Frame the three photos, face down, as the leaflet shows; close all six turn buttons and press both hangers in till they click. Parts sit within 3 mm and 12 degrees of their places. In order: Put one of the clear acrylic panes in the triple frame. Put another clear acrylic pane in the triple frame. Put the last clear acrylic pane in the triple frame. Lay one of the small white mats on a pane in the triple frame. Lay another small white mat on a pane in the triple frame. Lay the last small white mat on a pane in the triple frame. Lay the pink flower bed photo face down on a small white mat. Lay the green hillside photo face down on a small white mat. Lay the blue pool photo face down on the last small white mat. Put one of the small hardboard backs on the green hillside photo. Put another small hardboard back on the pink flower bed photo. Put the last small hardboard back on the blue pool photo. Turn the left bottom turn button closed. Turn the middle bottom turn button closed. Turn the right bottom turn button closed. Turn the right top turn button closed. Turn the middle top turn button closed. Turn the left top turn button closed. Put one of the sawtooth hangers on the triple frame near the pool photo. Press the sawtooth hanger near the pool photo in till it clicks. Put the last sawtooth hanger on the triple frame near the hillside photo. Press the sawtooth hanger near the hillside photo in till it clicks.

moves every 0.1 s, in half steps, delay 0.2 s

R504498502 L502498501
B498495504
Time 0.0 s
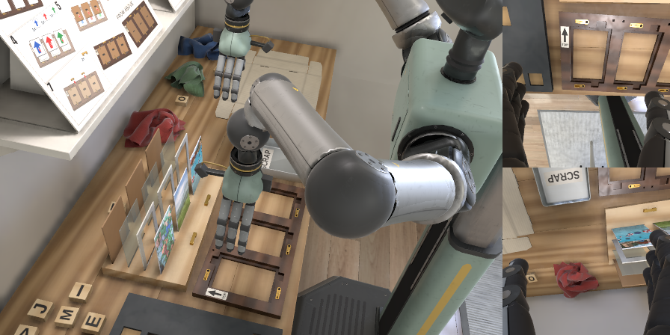C543 R498665505500600500475500403126t500425645i523574647m500574647r477574647e565580539 L505682402500600501525499597126t500576645i523426647m500426647r477426647e533593336

B492483513
B486469525
B483461531
B483461531
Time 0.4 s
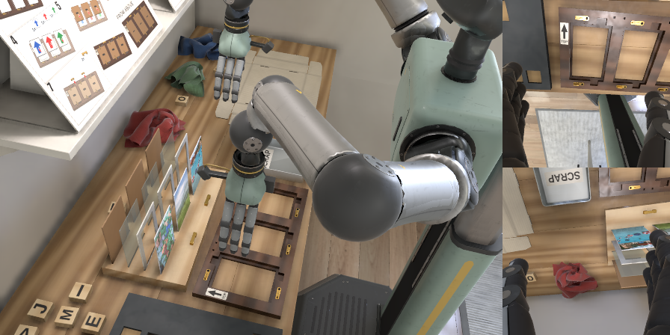C543 R499665505501600500478501402126t500425645i523574647m500574647r477574647e566580543 L510683403501600501522499598126t500576645i523426647m500426647r477426647e542593338

B486469524
B493485512
hold
hold
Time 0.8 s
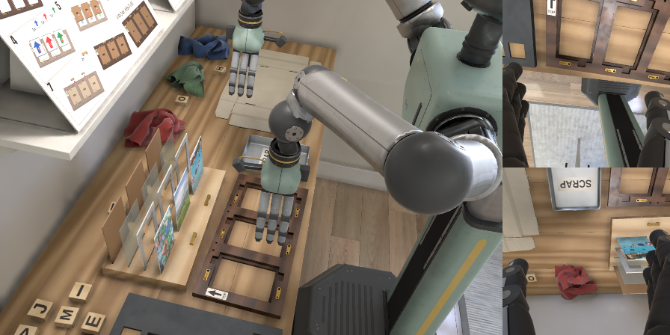C543 R506665510500600499485499401126t500425645i523574647m500574647r477574647e568580550 L524681409499600500515500599126t500576645i523426647m500426647r477426647e558593344

hold
R508496502
hold
hold
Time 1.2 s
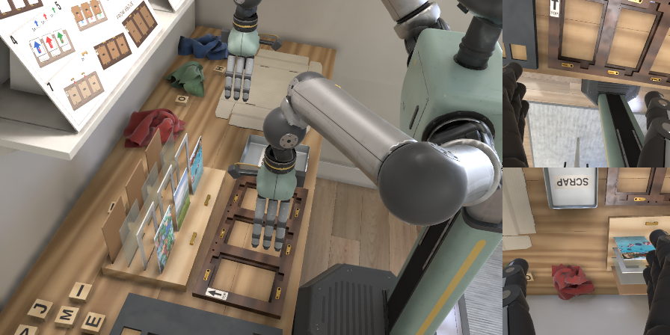C543 R504665507500600500485500401126t500425645i523574647m500574647r477574647e567580549 L522683406500600501515499599126t500576645i523426647m500426647r477426647e558593343

hold
hold
hold
hold
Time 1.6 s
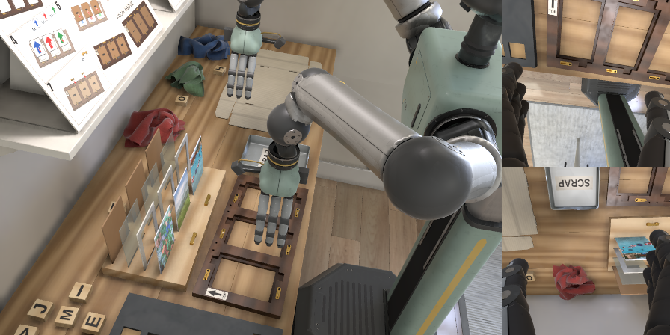C543 R504665508500600500485500401126t500425645i523574647m500574647r477574647e567580549 L523682407500600501515499599126t500576645i523426647m500426647r477426647e558593344

R505492503e496496498 L504490502e496494503
R504478502e496482498 L504478502e496480503
R502464501e497466496 L504464502e496464503
R502452501e498456495 L502452501e498456504
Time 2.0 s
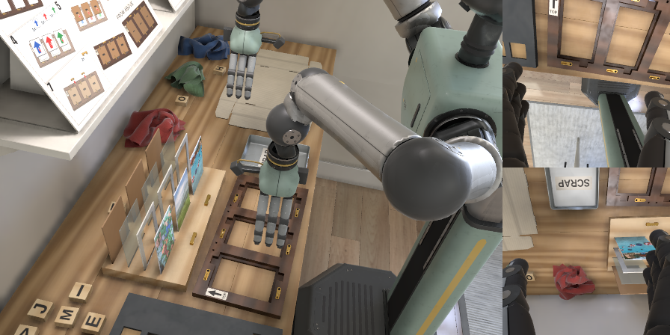C543 R504663508500600500485500401126t500425645i523574647m500574647r477574647e567578549 L523680407500600501515499599126t500576645i523426647m500426647r477426647e558591344

R504444502e500454496 L502444501e501454503
R504448502e497458496 L502448501e499456502
R504454502e497460496 L504454502e496456503
R502458501e497460496 L504458502e496458503
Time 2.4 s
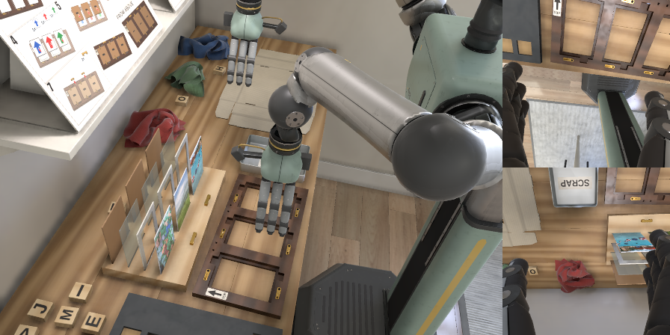C543 R504652508500600500485500401126t500425645i523574647m500574647r477574647e568568549 L523670407500600501515499599126t500576645i523426647m500426647r477426647e558581343

R502460501e495462496 L502460501e496460503
R504460502e496462498 L502458501e496460503
R504462502e496462500 L504460502e496460503
R504472502e493468501 L504472502e492464503
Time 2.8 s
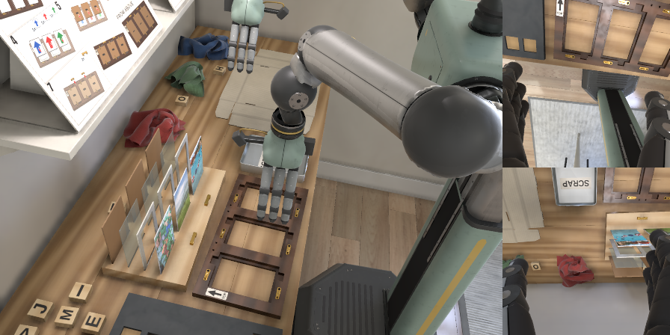C543 R504643508500600500485500401126t500425645i523574647m500574647r477574647e568559549 L522661407500600501515499599126t500576645i523426647m500426647r477426647e558572343

hold
hold
R502500501 L502498501
hold
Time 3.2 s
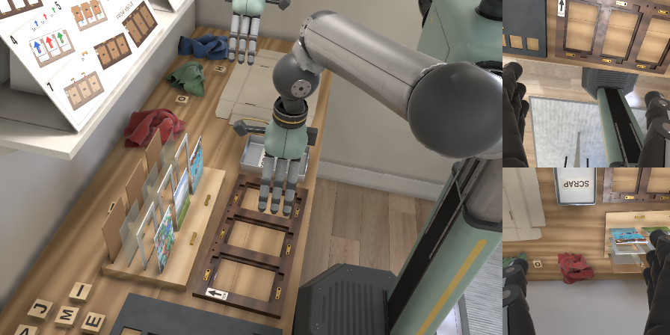C543 R505640508500600500485500401126t500425645i523574647m500574647r477574647e567555549 L523658407500600501515499599126t500576645i523426647m500426647r477426647e557568344

hold
R506496510 L487506503502490501500t500498500i500502500m500502500r500502500
R507498521 L465516507504476500500t500495500i500505500m500505500r500505500
R509500536 L436530513507458499500t500491500i500508500m500508500r500508500
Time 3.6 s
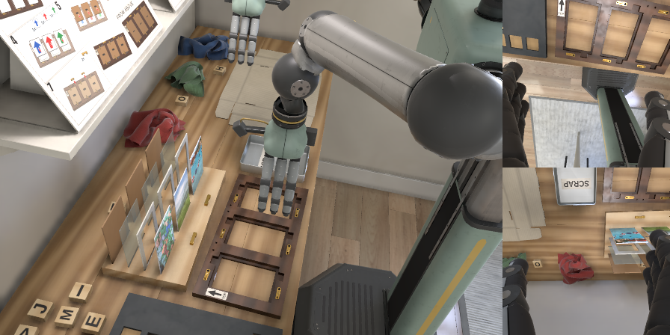C543 R505640508500600500485500401126t500425645i523574647m500574647r477574647e568555550 L521658407500600501512499599126t500575645i523426647m500426647r477426647e557568344

R513500551 L409542518508440502500t500490500i500510500m500510500r500510500
R517500560 L395550520510430503500t500490500i500511500m500511500r500511500e448532533
R520498563 L387552522513426506500t500492500i500511500m500511500r500511500e447544530
R520496563 L385554521512424508500t500493500i500511500m500511500r500511500e445556531
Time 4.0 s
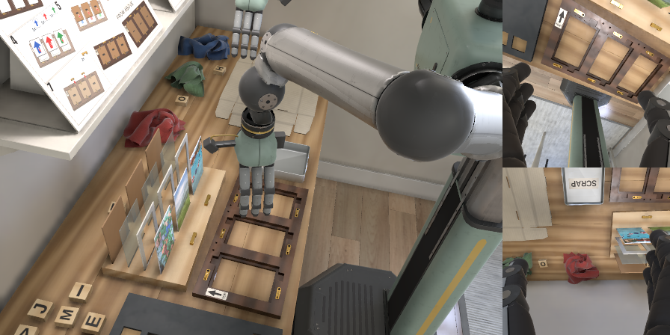C543 R507640518500600500485500401126t500425645i523574647m500574647r477574647e572555557 L503667410499600507472493596110t500565645i523438647m500438647r477438647e548574349

R520498563 L387554521511424510500t500494500i500511500m500511500r500511500
R518498562 L387554521510424512500t500494500i500511500m500511500r500511500
R518498562e523502525 L385554521507424512500t500493500i500511500m500511500r500511500
R517500560e523502520 L384552523505430513500t500492499i500511500m500511500r500511500
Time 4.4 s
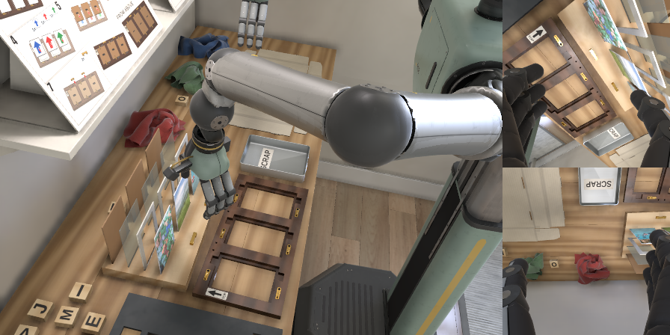C543 R510640532500600500485500401126t500425645i523574647m500574647r477574647e578556565 L478679414488599511426483565090t500558646i523450647m500450647r477450647e537585357

R516498554e520504519 L386550524505438513500t500491499i500512500m500512500r500512500
R514498540e511504514 L396548522504452511500t500490500i500512500m500512500r500512500
R510498525e505502507 L413544518501468507500t500490500i500512500m500512500r500512500
R505498512 L440534513500484504500t500490500i500512500m500512500r500512500
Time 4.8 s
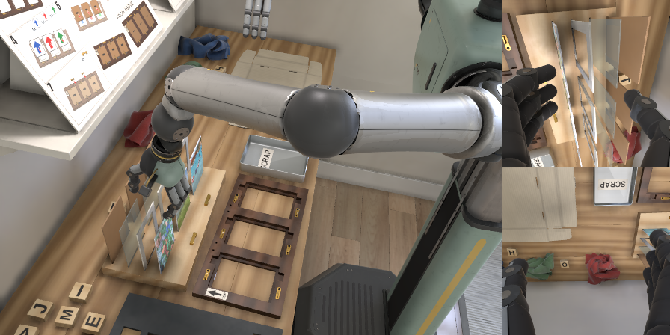C543 R513640543500600500485500401126t500425645i523574647m500574647r477574647e583556570 L453690419477597506406476526068t500549645i523463647m500463647r477463647e527595373

L468520507500494504500t500490500i500512500m500512500r500512500
L487506503t500490500i500512500m500512500r500512500
Lt500489500i500512500m500512500r500512500
Lt500488500i500506500m500506500r500506500
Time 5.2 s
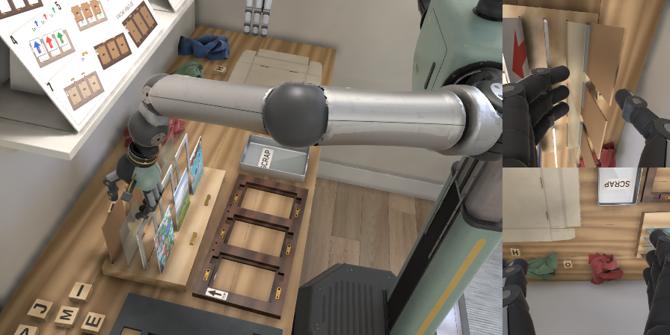C543 R513640545500600500485500401126t500425645i523574647m500574647r477574647e584556571 L444696421475597504405474519044t500539645i523477647m500477647r477477647e523600382

Lt500488500i500505500m500505500r500505500
R503500499 Lt500487500
Lt500487500
Lt500497499i500502499m500502499r500502499
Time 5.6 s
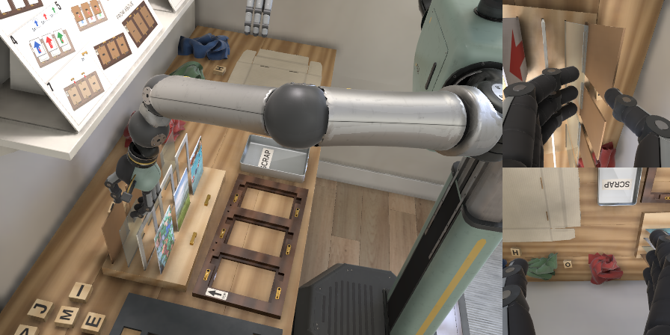C543 R513640545500600500485500401126t500425645i523574647m500574647r477574647e584556570 L444696421474597504405474519025t500526645i523484647m500484647r477484647e523600382

L505496498t500494497i500504498m500504498r500504498
Lt500497500i500501500m500501500r500501500
Lt500497500i500501500m500501500r500501500
Lt500493498i500503499m500503499r500503499
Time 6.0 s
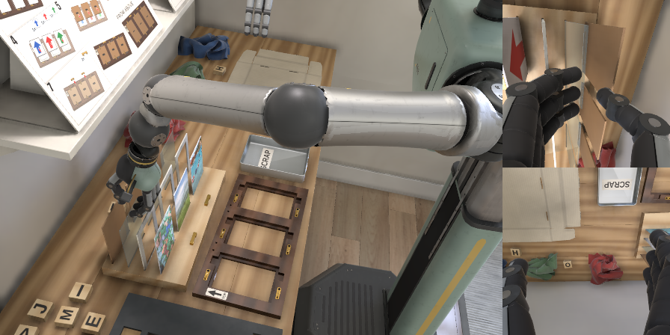C543 R513640545500600500485500401126t500425645i523574647m500574647r477574647e584556570 L444696421474597504405474519014t500519644i523487646m500487646r477487646e523600381

Lt500500501i500499500m500499500r500499500
L504502502t500499500i500499500m500499500r500499500
L504510506503500499500t500501501i500497501m500497501r500497501
L504518506
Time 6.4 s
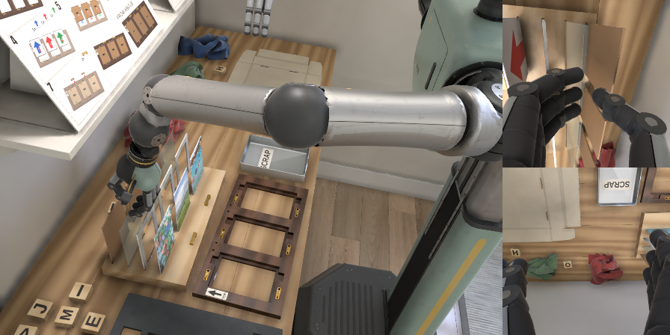C543 R513640545500600500485500401126t500425645i523574647m500574647r477574647e584556570 L444696421474597504405474519012t500517644i523487646m500487646r477487646e523600381

L505524504
L504524502
L503516499
L503508499
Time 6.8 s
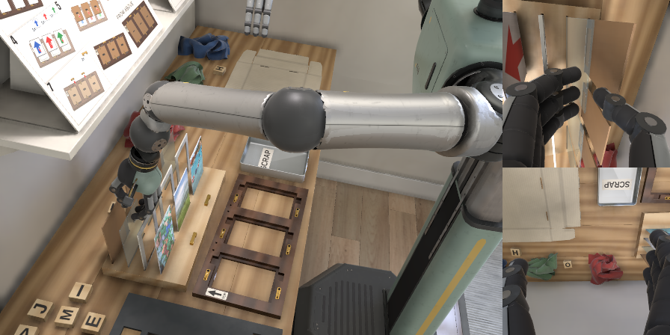C543 R513640545500600500485500401126t500425645i523574647m500574647r477574647e584556570 L444701422475597506405474519014t500517645i523485647m500485647r477485647e523603382

hold
hold
hold
Lt500497500i500503500m500503500r500503500
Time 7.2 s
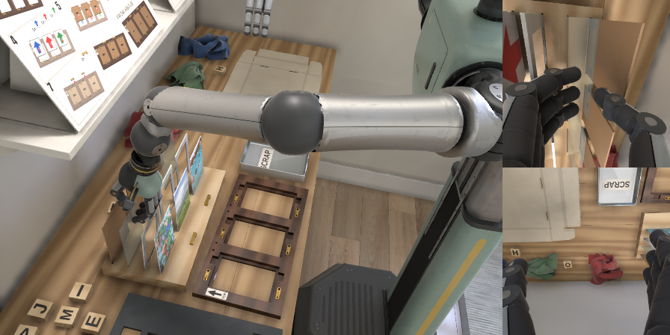C543 R513640545500600500485500401126t500425645i523574647m500574647r477574647e584556570 L444702422475597506405474519014t500517645i523485647m500485647r477485647e523604383

Lt500496500i500505500m500505500r500505500
hold
Lt500496500i500505500m500505500r500505500
Lt500496500i500505500m500505500r500505500
Lt500496500i500505500m500505500r500505500
Lt500496500i500505500m500505500r500505500
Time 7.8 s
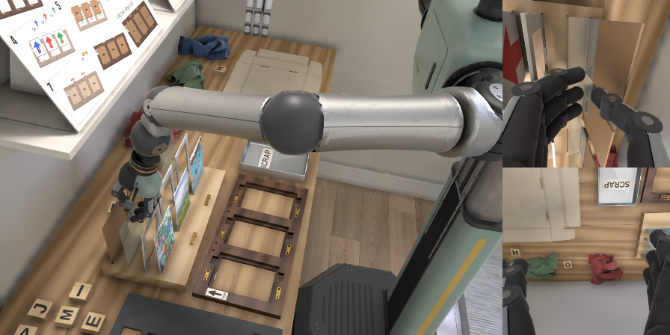C543 R513640545500600500485500401126t500425645i523574647m500574647r477574647e584556570 L444702422475597506405474518004t500513645i523491647m500491647r477491647e523604383

Lt500497499i500501499m500501499r500501499
Lt500492496i500503498m500503498r500503498
Lt500486493i500506496m500506496r500506496
L503494499
L503488499t500487494i500508497m500508497r500508497
L510476498501500503500
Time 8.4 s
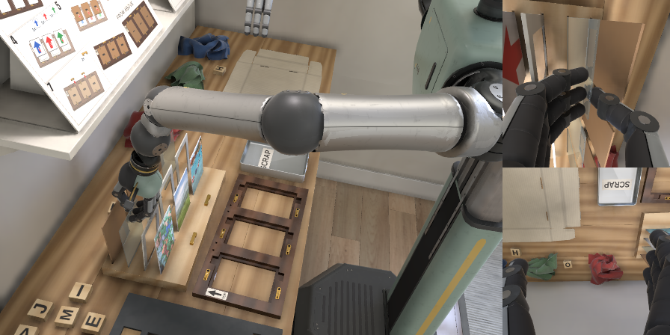C543 R513640545500600500485500401126t500425645i523574647m500574647r477574647e584556570 L444702422475597506405474518000t500510644i523493646m500493646r477493646e523604382

L520462496502500505500
L530444493503500508500m500507497r500507497
L538430490501500512500
L538416490502500514500e530448443
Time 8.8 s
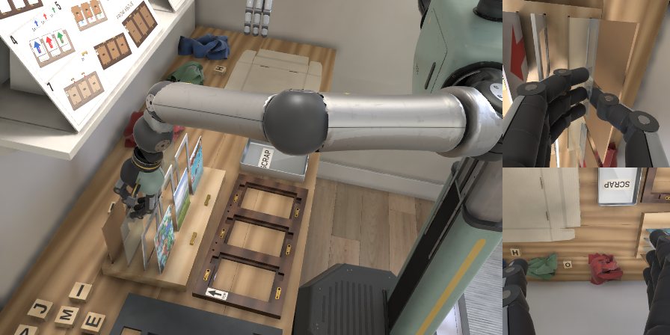C543 R513640545500600500485500401126t500425645i523574647m500574647r477574647e584556571 L447696422473596506406472518000t500510644i523494646m500494646r477494646e525599375

L532402493504500515500
L532396493503502513500
L538402492502504510500
L557422483503508508500
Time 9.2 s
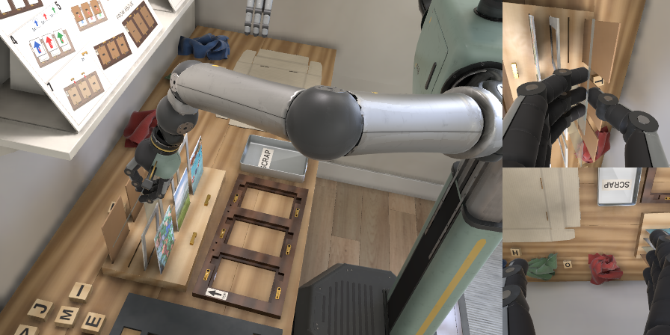C543 R514640544500600500485500401126t500425645i523574647m500574647r477574647e584556571 L454677420462592508409461518000t500509644i523494646m500494646r477494646e533588363

L584454474502514505500
L606478465501518503500
L620494461500520500500e567508417
L621508461500520500500e570518421
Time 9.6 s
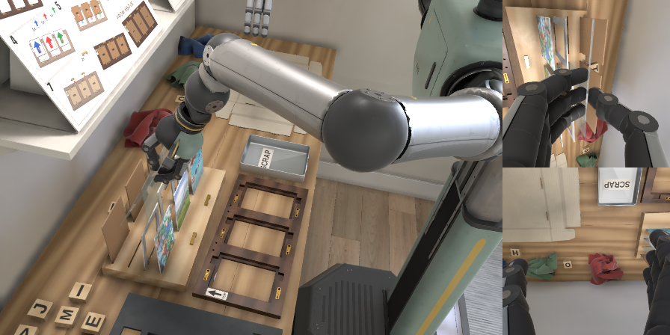C543 R513640545500600500485500401126t500425645i523574647m500574647r477574647e584556570 L468663416458590512413456524000t500509644i523494646m500494646r477494646e544585347

L612526468500520500500e565532432
L598548472498518499500
L580566477499514497500
L570580479501512498500
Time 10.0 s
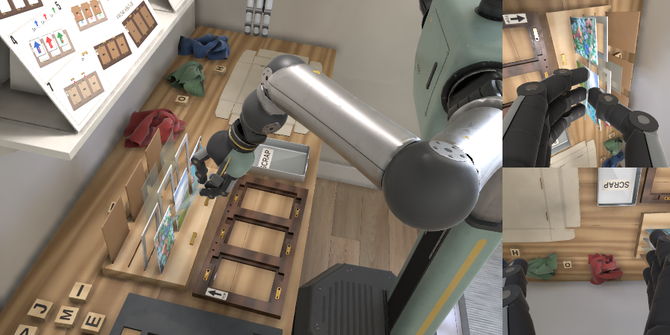C543 R514640544500600500485500401126t500425645i523574647m500574647r477574647e584556570 L490666409459589518418455535000t500509644i523494646m500494646r477494646e556589334

L567586482501512498500
L567584482501512498500
L562578483500512500500
L552564485500508500500
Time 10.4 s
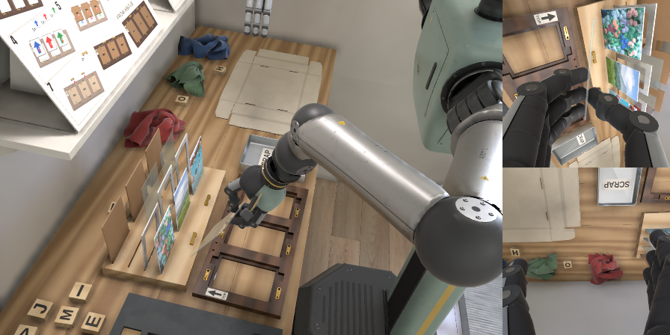C543 R513640544500600500485500401126t500425645i523574647m500574647r477574647e584556570 L506682404462590522421456543000t500509644i523494647m500494646r477494646e566600325

L537544489500506500500
L521524494
L509510500
hold
